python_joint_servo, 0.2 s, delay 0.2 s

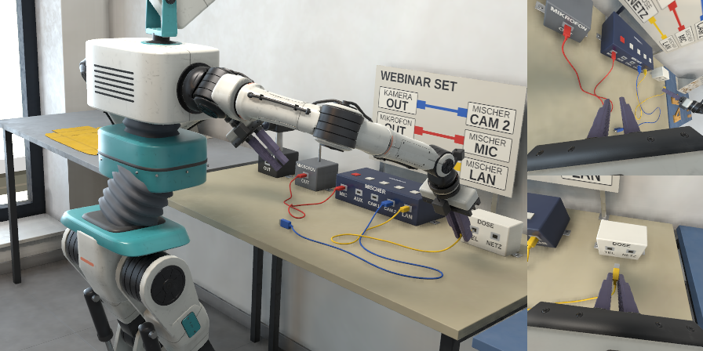R joints 50 84 -70 77 -83 34 -9, 526 -609 62, 60 -1 -80, -5 -100 -2, 13. L joints 33 18 -44 120 -138 78 78, 444 -59 136, 36 -63 -68, 12 -70 71, 22. Torso joints 354. Base. Camera -942 -1387 641, 68 68 -27, 72 -70 4
right.servo_j([0.876, 1.461, -1.213, 1.339, -1.440, 0.596, -0.163])
right.gripper.move(0.013)
left.servo_j([0.570, 0.322, -0.776, 2.088, -2.416, 1.358, 1.368])
left.gripper.move(0.022)
torso.move(0.354)
base.move(0.000, 0.000, 0.000)

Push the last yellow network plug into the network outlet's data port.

right.servo_j([0.881, 1.344, -1.182, 1.103, -1.353, 0.625, -0.354])
right.gripper.move(0.000)
